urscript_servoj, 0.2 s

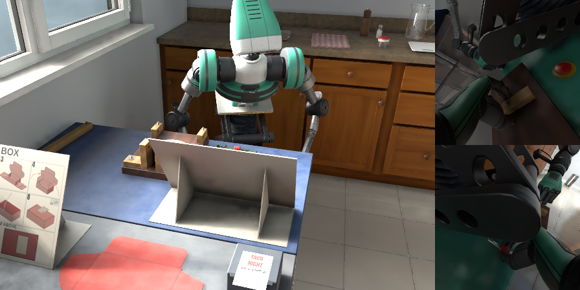R joints 10 30 -45 81 67 -49 -78, 183 -89 282, -31 0 -95, -1 100 0, 14, tips 15 33 124, 23 62 125, 6 62 125, -10 43 56, -22 42 51. L joints 1 36 -34 89 79 -43 -110, 232 133 305, 7 -12 -99, 17 98 -11, 37, tips 15 -20 124, 23 -72 125, 7 -72 125, -10 -41 62, -22 -40 57. Torso joints 68. Base. Camera 1994 -347 1542, -88 9 -46, 10 99 0
servoj([0.1704, 0.5198, -0.7839, 1.4094, 1.1733, -0.8593, -1.3574]) # right
rq_move(218) # right
set_thumb([0.015, 0.033, 0.124]) # right
set_index([0.023, 0.062, 0.125]) # right
set_middle([0.006, 0.062, 0.125]) # right
set_ring([-0.010, 0.043, 0.056]) # right
set_little([-0.022, 0.042, 0.051]) # right
servoj([0.0169, 0.6357, -0.5911, 1.5496, 1.3767, -0.7544, -1.9191]) # left
rq_move(157) # left
set_thumb([0.015, -0.020, 0.124]) # left
set_index([0.023, -0.072, 0.125]) # left
set_middle([0.007, -0.072, 0.125]) # left
set_ring([-0.010, -0.041, 0.062]) # left
set_little([-0.022, -0.040, 0.057]) # left
set_torso([0.068])
set_base([0.000, 0.000, 0.0000])

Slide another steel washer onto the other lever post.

rq_move(255) # right
set_thumb([0.016, 0.049, 0.119]) # right
set_index([0.022, 0.053, 0.122]) # right
set_middle([0.006, 0.053, 0.121]) # right
servoj([0.0448, 0.6382, -0.6260, 1.5678, 1.2645, -0.7676, -1.7945]) # left
rq_move(159) # left
set_thumb([0.015, -0.021, 0.124]) # left
set_ring([-0.010, -0.039, 0.065]) # left
set_little([-0.021, -0.040, 0.059]) # left
set_base([0.000, 0.000, -0.0002])
